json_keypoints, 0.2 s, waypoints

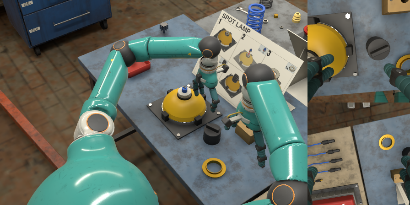R 439 -21 319, 0 0 -100, 0 100 0, 126, tips 0 -75 146, 12 74 147, -12 74 147. L 519 306 158, 1 -1 -100, 0 -100 1, 78, tips 0 48 145, 12 -47 147, -12 -48 147. Base. Camera -66 -562 1193, 28 65 -71, 90 -43 -3
{"right": {"points": [439.4, -21.0, 439.4, 439.2, -94.0, 319.4, 439.5, 52.1, 319.4], "thumb": [0.0, -74.9, 145.6], "index": [11.5, 73.6, 146.7], "middle": [-11.5, 73.7, 146.7]}, "left": {"points": [518.6, 307.6, 277.8, 519.1, 257.2, 158.3, 519.5, 355.6, 157.4], "thumb": [0.0, 48.5, 145.1], "index": [11.5, -46.5, 146.6], "middle": [-11.5, -47.5, 146.7]}, "base": [0.0, 0.0, 0.000]}

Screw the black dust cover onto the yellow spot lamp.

{"right": {"points": [439.2, -21.1, 439.6, 439.1, -93.9, 319.5, 439.4, 52.2, 319.7]}, "left": {"points": [527.7, 281.1, 257.8, 549.2, 234.7, 138.5, 508.3, 324.8, 137.1], "thumb": [0.0, 48.5, 145.0], "index": [11.5, -46.7, 146.6], "middle": [-11.5, -47.4, 146.8]}, "base": [-0.2, 0.0, 0.000]}
